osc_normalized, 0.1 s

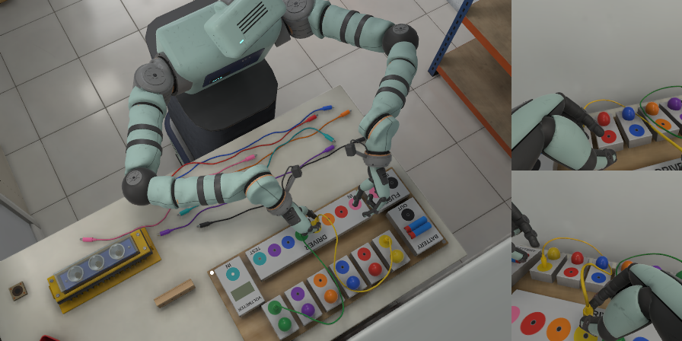R 674 -43 941, 6 61 -79, 98 -17 -6, 2, tips 12 28 104, 14 49 106, 6 37 55. L 712 56 988, 11 -61 -78, -98 -18 0, 10, tips 12 -23 104, 13 -55 105, 6 -36 62. Base. Camera 944 -352 2180, -34 18 -92, 50 87 -1

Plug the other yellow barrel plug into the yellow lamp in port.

[0.002, 0.000, -0.037, 0.012, 0.034, 0.000, 1.00, 0.000, 0.000, 0.000, 0.000, 0.000, 0.000, 0.000, 0.000, 0.000, 0.000, 0.000, 0.000, 0.000, 0.000, 0.000, 0.74, 0.000, 0.000, 0.000, 0.000, 0.000, 0.000, 0.000, 0.000, 0.000, 0.000, 0.000, 0.000]
